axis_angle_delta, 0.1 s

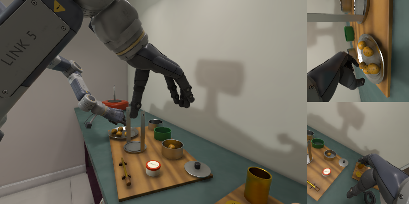R 516 -198 291, 11 21 -97, 95 26 16, 96, tips 15 -12 123, 21 106 124, 4 106 125, -13 107 122, -28 104 102. L 444 353 65, 29 71 -64, -91 42 5, 25, tips 15 -19 124, 15 -75 125, 7 -43 74, -10 -40 66, -22 -39 60. Base. Camera 427 -509 360, 24 95 -18, 97 -24 2

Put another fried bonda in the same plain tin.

right position: 0.0 0.0 0.0
left position: 0.0 0.0 -1.8; rotation: 0.06 -0.29 -0.96 0.1; gripper: 2.7; thumb: 0.0 0.1 0.0; index: 0.0 -0.1 0.0; middle: 0.0 0.0 0.0; ring: 0.0 0.0 -0.1; little: 0.0 0.0 0.0
base: 0.0 0.0 0.0
